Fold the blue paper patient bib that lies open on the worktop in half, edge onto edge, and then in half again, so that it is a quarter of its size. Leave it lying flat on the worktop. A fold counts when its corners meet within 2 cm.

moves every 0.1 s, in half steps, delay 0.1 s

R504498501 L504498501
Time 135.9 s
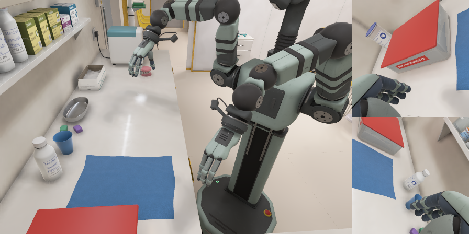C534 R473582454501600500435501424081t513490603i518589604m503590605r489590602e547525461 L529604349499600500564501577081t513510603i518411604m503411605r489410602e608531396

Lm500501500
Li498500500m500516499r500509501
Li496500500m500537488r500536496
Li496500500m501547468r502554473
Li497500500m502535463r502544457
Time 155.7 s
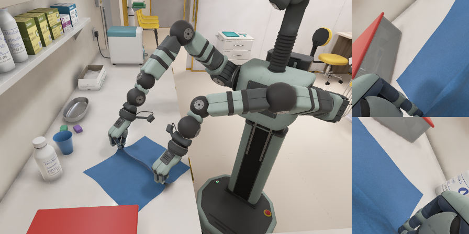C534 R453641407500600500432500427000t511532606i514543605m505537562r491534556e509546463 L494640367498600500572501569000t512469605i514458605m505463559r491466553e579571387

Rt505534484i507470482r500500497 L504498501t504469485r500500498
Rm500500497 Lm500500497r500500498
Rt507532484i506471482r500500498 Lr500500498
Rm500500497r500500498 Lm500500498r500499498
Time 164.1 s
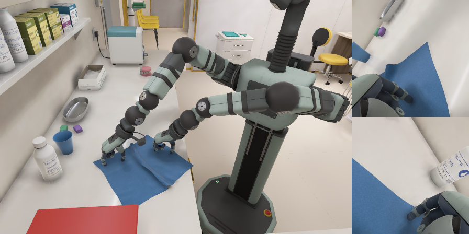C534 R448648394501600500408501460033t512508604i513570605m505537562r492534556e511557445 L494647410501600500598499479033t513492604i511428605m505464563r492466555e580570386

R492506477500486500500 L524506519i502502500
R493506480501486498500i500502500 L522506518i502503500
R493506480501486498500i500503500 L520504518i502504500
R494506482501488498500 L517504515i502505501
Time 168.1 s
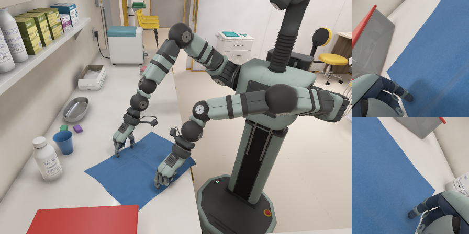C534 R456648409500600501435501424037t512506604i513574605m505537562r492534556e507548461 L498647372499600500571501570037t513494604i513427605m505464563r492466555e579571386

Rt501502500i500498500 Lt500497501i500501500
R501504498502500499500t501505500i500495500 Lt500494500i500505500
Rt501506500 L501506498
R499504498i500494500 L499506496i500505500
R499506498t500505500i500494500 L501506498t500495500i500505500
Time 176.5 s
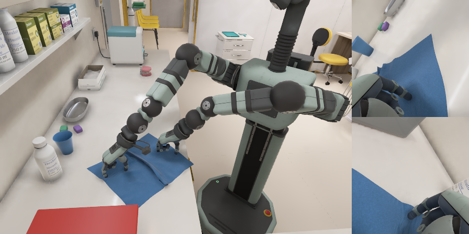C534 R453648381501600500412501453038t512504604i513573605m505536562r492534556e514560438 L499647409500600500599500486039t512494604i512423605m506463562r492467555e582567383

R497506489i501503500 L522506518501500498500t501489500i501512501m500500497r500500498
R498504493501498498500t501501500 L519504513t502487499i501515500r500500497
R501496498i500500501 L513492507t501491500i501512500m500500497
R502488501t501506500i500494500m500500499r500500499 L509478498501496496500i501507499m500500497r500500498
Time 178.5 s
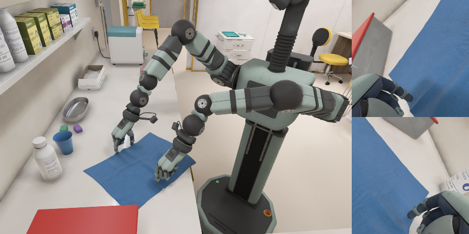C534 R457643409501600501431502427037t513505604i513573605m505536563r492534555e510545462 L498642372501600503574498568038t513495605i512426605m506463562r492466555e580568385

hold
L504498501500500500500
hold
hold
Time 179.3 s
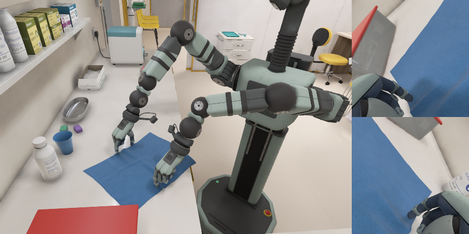C534 R456645409501600502434502424037t513505604i513573605m505536563r492534555e509546462 L497645372501600502570498571038t513495605i512426605m506463562r492466555e578571388

R502516499 L504514501
R504512499 L506510502
R504508499 L506508502
Ri500501500
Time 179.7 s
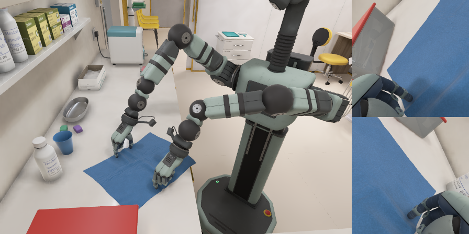C534 R455648409501600502435502424037t513505604i513573605m505536563r492534555e507549460 L497647372500600501570499572039t513495605i512425605m506463562r492466555e578573388

Li500502500
hold
Rt500502500i500498500 Li500503500
Rt500505500i500495500 L502506499t500497499i500506500
R500508500 Lt500497500
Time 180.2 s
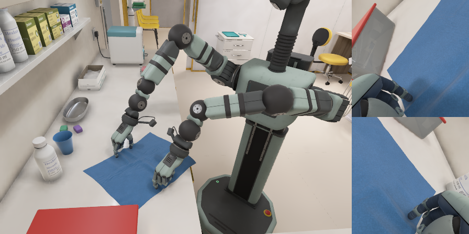C534 R455648408501600501435501424036t512505604i512572605m505536563r492534555e507549460 L497647372500600501570500572038t513495605i512426605m506463562r492466555e577573388

R500508500t500505500i500495500 L502506499t500496500i500507501
R502508501t500505500i500495500 L502506499t500496500i500506500
R502508501i500495500 L502506499
R500508500t501504500i501495500 L502508499t499496500i500505500
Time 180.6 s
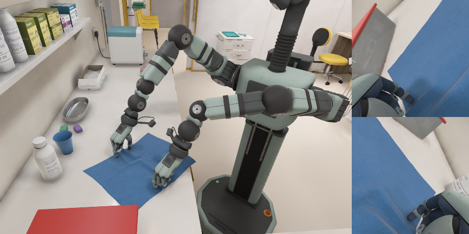C534 R455648408501600501435501424031t512509604i512569605m505536563r492534555e507549460 L496647371500600501570500572031t513491605i512430605m506463562r492466555e577573388

R500508500t501504500i501495500 L502506499t499496500i500505500
R500508500t500504500i501495500 L502506499t500496500i500505500
Rt500504500 L502508499t500496500i500505500
R502508501t500504500i500495500 L502508499t500496500i500505500
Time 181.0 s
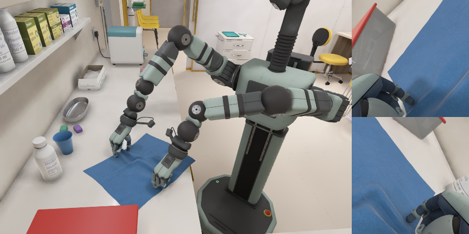C534 R454648407501600501435501424026t513512604i512566605m505536563r492534555e507550460 L496647370500600501570499572025t512486604i512434605m506463562r492466555e577574389

R502508501t500504500 L502506499t500496500i500505500
R502508501t500504500 Lt500496500
R502508501t500504500i500495500 L502508499t500496500i500504500
R500508500t500504500 L502508499t500496500i500505500
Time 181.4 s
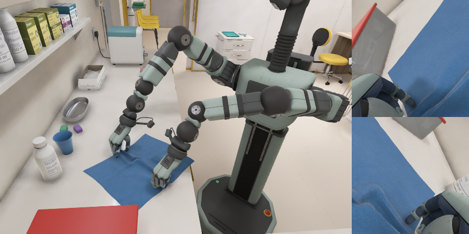C534 R454648406501600501435501424022t512515604i512563605m505536563r492534555e507550459 L495647370500600501570499572019t513482605i512437605m506463562r492466555e577574389

R500508500t500504500 Lt500496500
R500508500t500504500i500495500 L502508499t500496500i500504500
Rt500505500 L502508499t500496500i500504500
R500508500i501495500 L502508499t500496500i500504500
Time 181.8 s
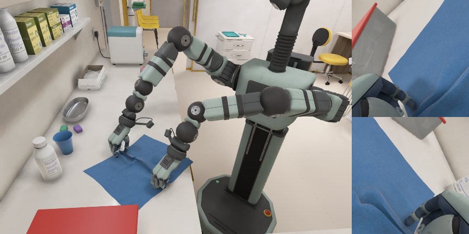C534 R453648406501600501435501424017t512518605i512560605m505536563r492534555e507551459 L495647369500600501569499572013t513478605i512440605m506463562r492466555e576575389

R500508500t501505500i501495500 L502508499t500496500i500504500
Rt500505500i500495500 Lt500495500i500504500
R502508501t500505500i500495500 L502508499t500495500i500504500
R502508501t500505500i500494500 Lt500495500i501504500
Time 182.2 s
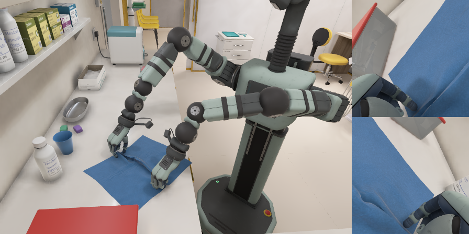C534 R453648405501600501435501424011t512523605i512557606m505536563r492534555e506551459 L494647369500600501569499572007t513473605i512443605m506463562r492466555e576575389

Rt500505500i501494500 L502508501t500495500i501504500
Rt500505500i501493500 Lt500495500i501504500
R503506503t500505500i501492500 L504506501t500495499i500504500
R505504503t500505500i501491499 L504502501t500494499i500504500
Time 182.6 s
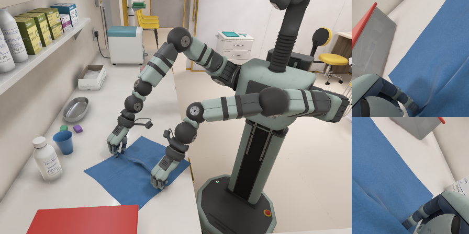C534 R452648405500600501435501424003t512529605i513553606m505536563r492534555e506551458 L494647368500600501569499572001t513469605i513447605m506463562r492466555e576576390

R503500503t500505500i501491499 L504498499t500495500i500504500
R505494503t500505499i501492498 L504492501i501504500
R505482503t500506500i501493499 L506482502t500496500i501505500
R503472503i501493498 L506472502t500495499i501505500
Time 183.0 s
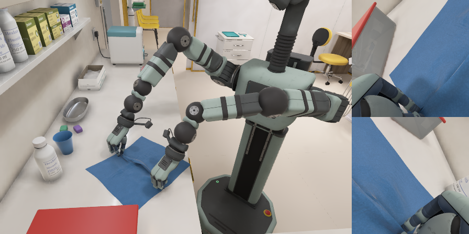C534 R452647405501600502435502424000t513532605i514545606m505536563r492534555e507551459 L494646368501600502570498572000t513464605i514451606m506463562r492466555e576575390

R503468503t500507499 L506468502i500506499
R504470501t501510497i502491497m500500499 L504470501i501507499
R504480499t502521492i504481492m500500498r500500498 L504480501t500494498i501507498
Rt504530485i506471485m500500497 Lt502483493i503518493m500500498r500500498
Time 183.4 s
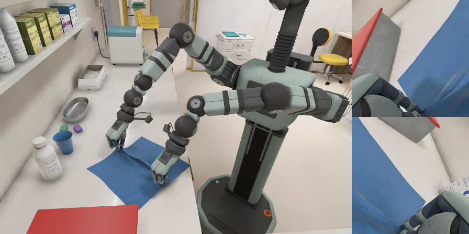C534 R452641405501600502435502424000t513533606i514545606m505536562r492534555e509547460 L494640368501600502570498572000t512464605i513452607m506463562r492466555e577572391

Rt504532483i506469482m500500497r500500497 Lt503472487i505528486m500500497
Rm500500497 Lt503469484i505531483r500500497
Rm500500497r500500498 Lm500500497
Rr500500498 Lr500500498
Rm500500497r500500498 L504498499m500500497r500500498
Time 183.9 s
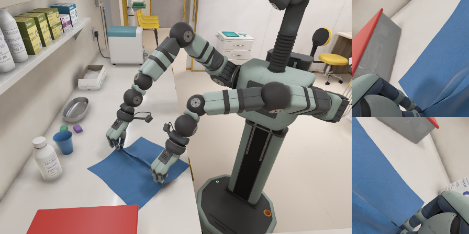C534 R452641405501600502435502424000t513533606i514544606m506537558r492534552e509547460 L494640368501600502570498572000t513463605i514453606m506463559r492466552e577572391

Rr500500498 Lr500500498
Rm500500497r500500498 Lm500500497r500500498
Rr500501498 Lr500500498
Rm500501498r500501498 Lm500500498r500499498
Lm500500498
R502484501m500501499r500501499 L506484500501500502500m500499498r500499499
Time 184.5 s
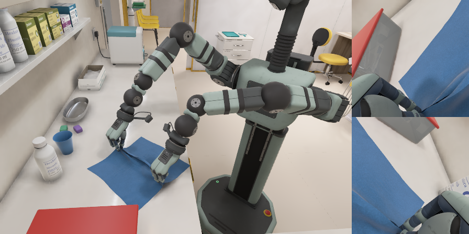C534 R452641405501600502435502424000t513533606i514544606m506537554r492535548e509547460 L494640368501600502570498572000t513463605i514453606m506463555r492466549e577572391

R503458503498502501500r500501499 L505460497504502507500r500499499
R503432503497504503500 L502436494505504512500
R505420503497506503500 L500422492503508513500r500499499
R507414504499512502500 L495416486498514514500
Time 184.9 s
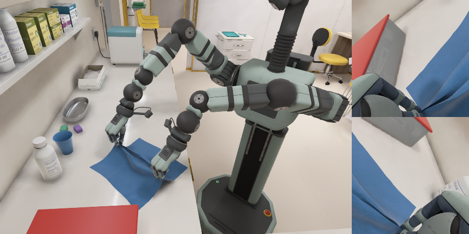C534 R452634405501600501434501425000t513533606i514544606m506538553r492536547e512543462 L493633368496600504571500571000t513463605i514452606m506462553r492465547e580567388

R507412504500518500500 L487412480494520513500e518476488
R511414505500524500500 L478416475490526514500
R515424506500530500500 L471424470486528515500
R519438507500534500500 L469438469483530516500
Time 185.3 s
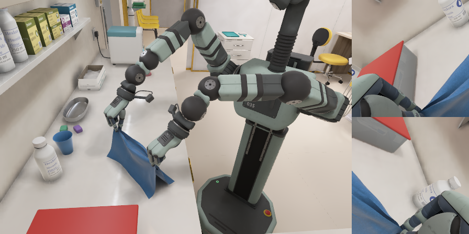C534 R453617406500600500426500433000t513533606i514544606m506538553r492536547e520535465 L490616364487599502579509561000t513463605i514452606m506462553r492464547e584560385

R519454505500534500500 L468454471483530518500
R520472503499532504500 L468474473485528519500
R520488501496532509500 L469492475484526521500
R522502502494530513500 L470502480482526522500
